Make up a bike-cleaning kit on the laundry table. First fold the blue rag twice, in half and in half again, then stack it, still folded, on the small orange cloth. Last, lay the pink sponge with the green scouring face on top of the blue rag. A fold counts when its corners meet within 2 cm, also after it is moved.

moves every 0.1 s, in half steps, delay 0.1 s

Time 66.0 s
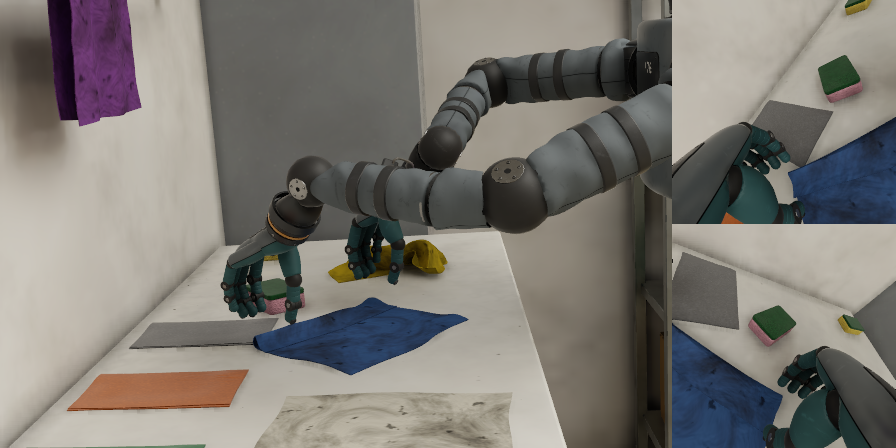C511 R510586582493600497424497565046t515516624i521577625m504578625r488578622l473579609e564520624 L473586544500599510576507435046t514484624i521422625m504422625r487422622l473420609e547543486

R517506485t500505500i500495500m500495500r500495500l500496500e492496488 L513504493496500499500t501494500i500505500m500505500r500505500l500506500
R529514474501500498500e488500483 L520512488493498499500
R529516474t500505500m500495500r500495500e490510484 L519514487494498498500i500505500m500505500r500505500
R524516480501500498500t500504500i500496500m500495500r500496500l500496500e493518487 L516514490497500497500t500496500i500505500m500505500r500505500l500503500
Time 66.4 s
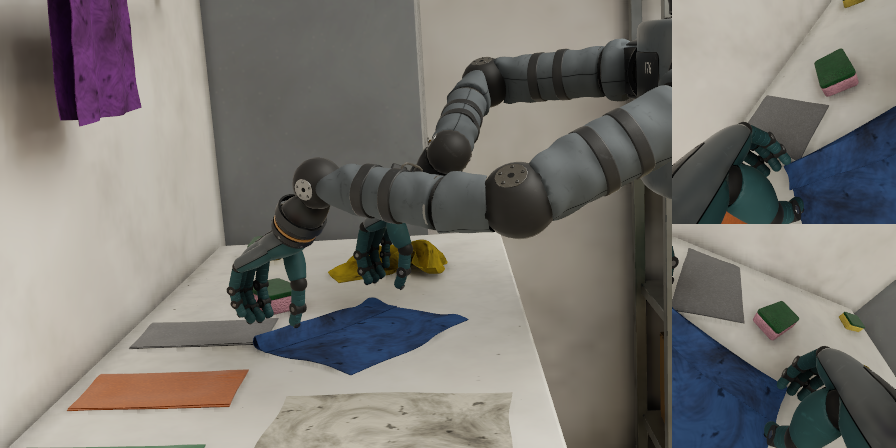C511 R514588578493600497424497565037t515521624i521572625m504573625r488573622l472576609e563520622 L476588542500600507576504435036t515479624i521427625m504427625r487426622l473426609e548544484

R516516490501500498500t500499500i499500500m501500500l500496500e493512487 L512516494t500490498i500505499m500503499l500502500
R509518495t501510498i500494499m500497499e495508491 L507516498497500500500t500499500i500502500m500502500
R504518498t500501500i500498500m500499500e496510492 L503518500t500492498i500504499m500502499
R503520500t501509498i500496499m500497499e500516497 L503518500t502482495i500510498m500506499
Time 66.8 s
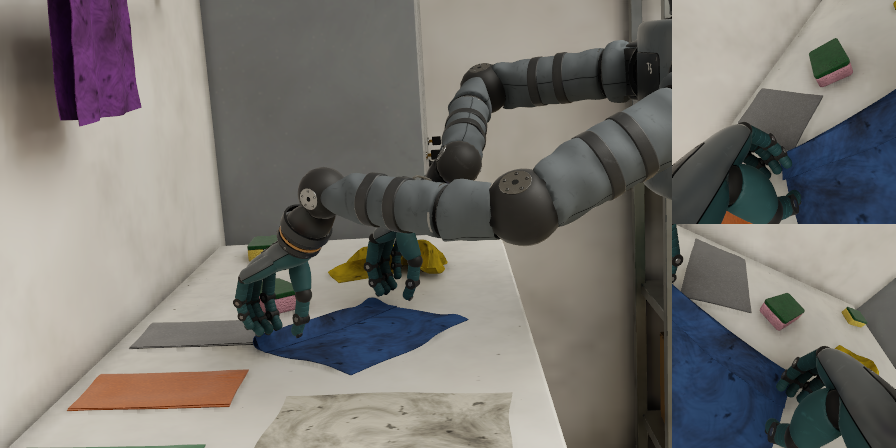C511 R516592577494600498424497565028t516527623i521568625m504570625r488570622l472572609e562522620 L477592542501600505576502435028t515474624i521431625m504430625r487430622l473428609e548546484

R502520501t501520495i500490498m500493499e500514497 L504520501t500497500i500501500m500501500
R503518500t500498501i500501501m500500501 L506520499t499509502i500495501m500497501r500499500l500499500
R503514500i500504501m500502501 L504512498
R503508500t499486503l500501500 L503506500i500496501m500498501
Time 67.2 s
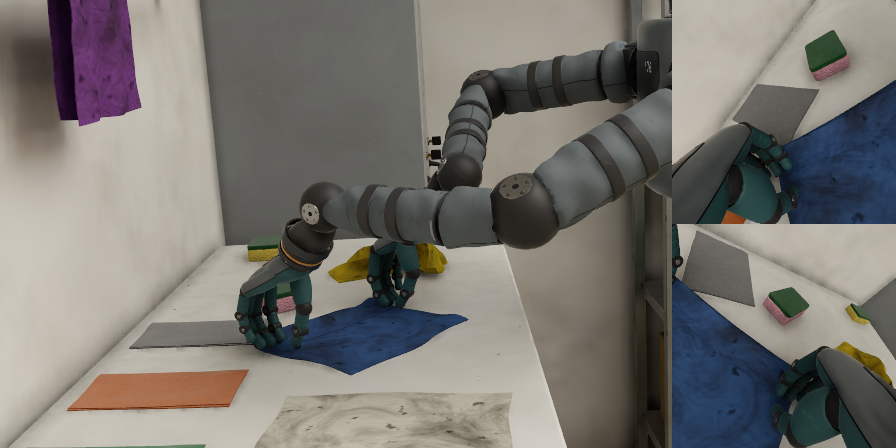C511 R516597577494600498424497565022t516530624i521567625m504568625r488570622l472572609e562525619 L477597542501600505576502435028t515474624i521431625m504430625r487430622l473427609e549547485

Rt499490501i500507500m500505500r500504500l500504500 L503502500t500506500i500496500m500497500r500496500l500497500
R504502498t500496500i500502500m500503500r500501500l500502500 L505500497t500503500i500498500m500498500r500498500l500498500
R505502497t500491500i500506500m500508500r500506500l500506500 Lt500506500i500495500m500494500r500495500l500495500
Rt500494500i500501500m500505500r500501500l500501500 L505500497t500502500i500498500m500496500r500499500l500498500
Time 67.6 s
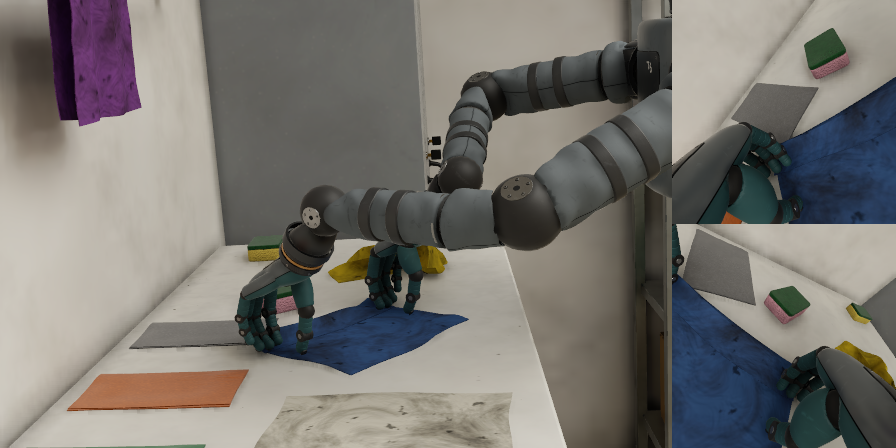C511 R516597577494600498424497565033t515523624i521572625m504571625r488573622l472575610e562525619 L477597541501600505576503435037t514479624i521427625m504427625r487426622l473424609e549547485

R505502497t500488500i500507500m500511500r500507500l500506500 L507500498t501506500i500494500m500493500r500494500l500494500
R505502497t500492500i500502500m500506501r500502500l500502500 L507498498t501502500i500498500m500496500r500498500l500498500
R505502497t500486500i500507500m500511501r500507500l500507500 L505498497t501509500i500494500m500491500r500493500l500494500
R505502497t500490500i500503500m500506501r500503500l500503500 L505500497t500504500i500498500m500497500r500498500l500499500
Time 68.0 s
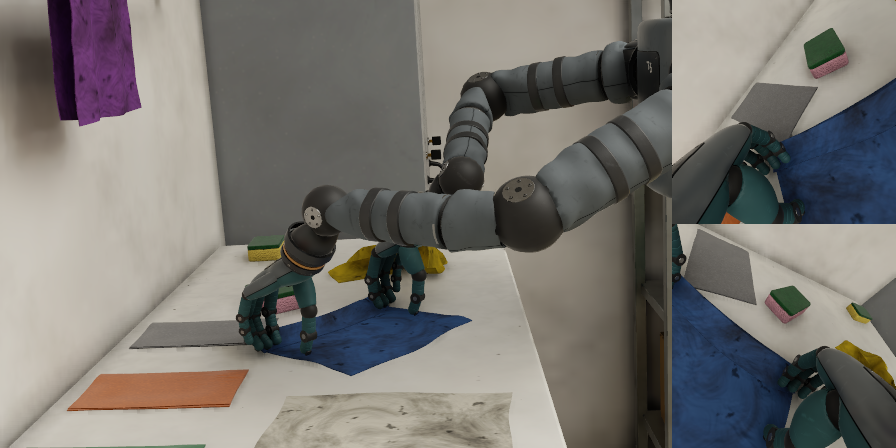C511 R516597576494600498424497565048t515515624i521577625m504580625r488578622l472580610e562525619 L477597541501600505576502435046t515483624i521423625m504421625r487422622l472420609e549548484

R507502498t500487500i500507500m500511500r500507500l500506500 L507500498t500508500i500493500m500495500r500493500l500494500
R508502496t500491500i500503500m500506500r500503500l500502499 L507498498t500504500i500498500m500500501r501498500l500498500
Rt501488500i500506500m500510500r500506500l501503500 L505500497t500509500i500493500m500495500r501494500l501495500
R505502497l500504499 L505500497t500504500i500498500m500499500r500498500l500498500
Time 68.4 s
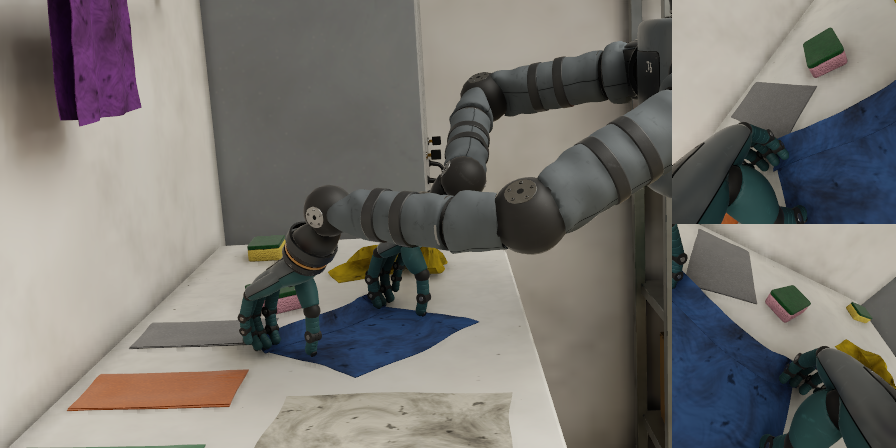C511 R517597576494600498424497565066t515505624i521583625m504588625r488584622l472585609e562525619 L478597540501600505576503435058t515490624i521417625m504417626r488417622l472415609e550548483

R505502497t501490499i500506500m500508500r500506500l500506499 Lt500507500i500493500m500493500r500493500l501497500
R505502497t500492499i500506500m500507500r500506500l500505499 L505498497t500503500i500498500m500496500r500498500l500497500
R505502497t500493499i500505500m500506500r500505500l500505499 L505498497t500509500i500493500m500490500r500493500l500494499
R507500498t500493499i500506500m500507499r500505500l500505498 L507500498t500504500i500498500m500494500r500498500l500498499
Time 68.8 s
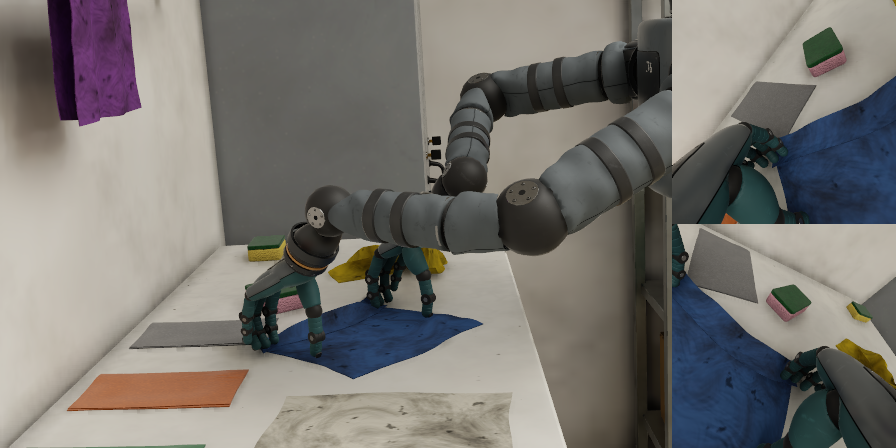C511 R518597575494600498424497565082t515496623i521590625m504596625r488591622l472592608e561526619 L479597540501600505576502435069t515496624i521412626m504411625r488411622l473410609e550548482

R507500498r500504500 Lt500507500i500494500m500489500r500493500l500494498
Rt500495500i500505500m500505500r500505500l500504498 L505498497t500504500r500496500l500495498
R505500497i500504500m500502500r500504500l500505498 L505498497t500508500i500494500m500490499r500494500l499493497
Rt499497500i500504500m500499501r500505500l499507497 L507500498t500506499i500496500m500495499l499495498
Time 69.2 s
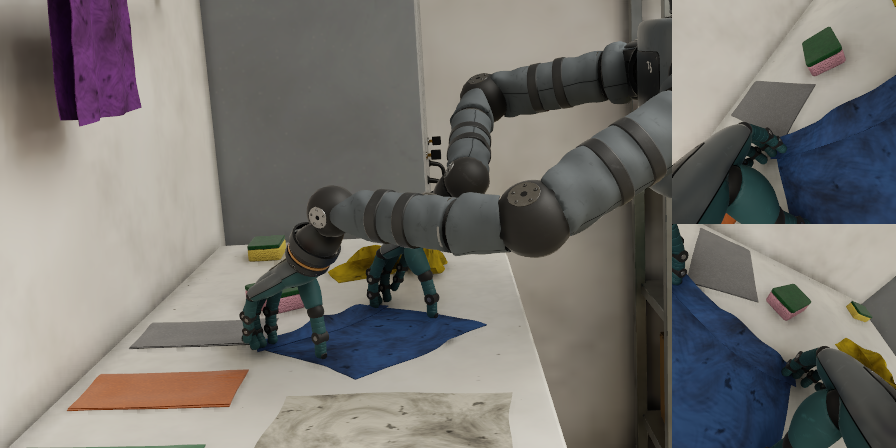C511 R518597575494600498424497565094t516491623i521596625m504602625r487597622l473594607e561526619 L479597539501600505576502435084t515503625i521406626m504400625r488405622l473406607e550549481

R505500497i500504500l499506497 Lt500508499i500494500r500495499l499494497
Rt499497499i500504500m500500501r500505500l500505498 L505500497t500507498i500495500m500498500r500495499l499493497
R504500498i500504500m500502500l500504498 Lt501508498i500495500m500497501r500494500l500494497
R505500497 L507498498m500496501
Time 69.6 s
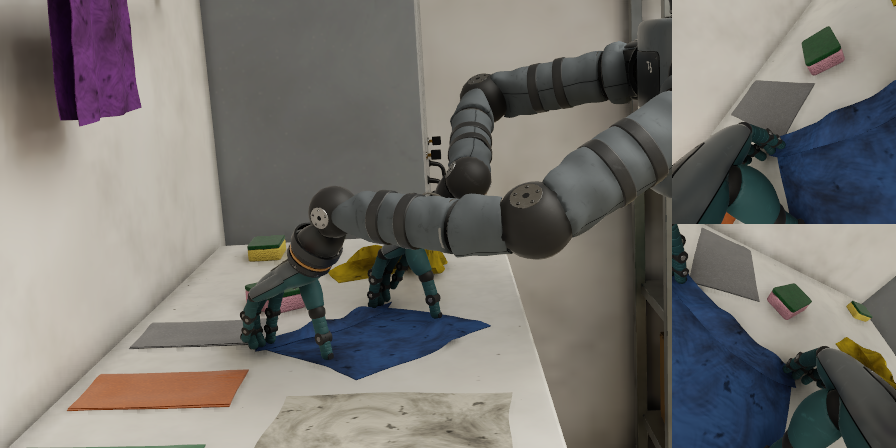C511 R519597574494600498424497565096t515488623i521602625m504601625r487602622l472600604e561526618 L480597539501600505576502435096t515511623i521398625m504397625r487399621l472400605e551549480

Rt500497499i500503499m500505500r500504499l500503498 Li500497499m500495500r500496500l500496498
R504500498t500500499i500501500m500503500r500502499l500501499 L505500497t500499501
R504500498t501498499i500503499m500506500r500504500l500503499 L505500497i500496499m500498500r500497500l500498499
R504500498t501499499r500502500 Lm500501500e496492499
